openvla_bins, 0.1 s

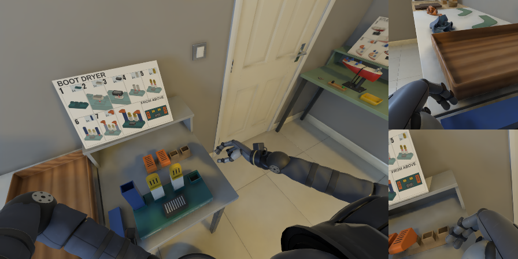R 104 108 668, -81 43 39, -5 -72 69, 28, tips 15 25 125, 24 68 126, 6 68 125, -10 40 66, -22 39 60. L -264 423 564, -27 19 94, 89 -33 32, 64, tips 15 -8 124, 24 -86 125, 6 -86 125, -10 -40 66, -22 -39 60. Base. Camera 750, 0 -69 -73

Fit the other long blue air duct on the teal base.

128 128 128 128 128 128 75 128 128 128 128 128 128 128 128 128 128 128 128 128 128 128 127 131 132 128 128 128 169 128 128 128 128 128 128 128 128 128 128 128 128 128 128 128 128 128 128
